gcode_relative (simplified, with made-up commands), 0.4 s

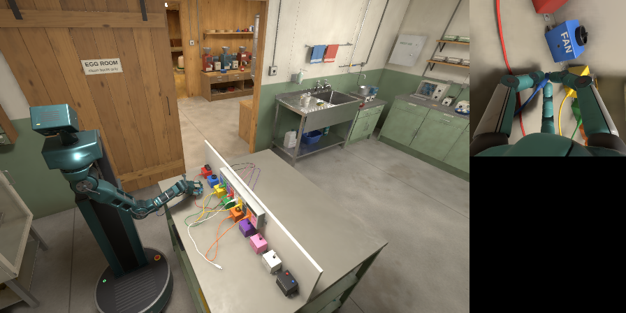R -10 582 904, -19 80 -57, 78 48 41, 11, tips 0 -15 152, 10 6 150, -13 7 152. Base. Camera 1079 210 1943, -71 42 -56, 49 87 3

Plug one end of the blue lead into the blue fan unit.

G91 G1 X-6.9 Y15.5 Z39.8 A-0.1 B-0.1 C-4.9 S7.5
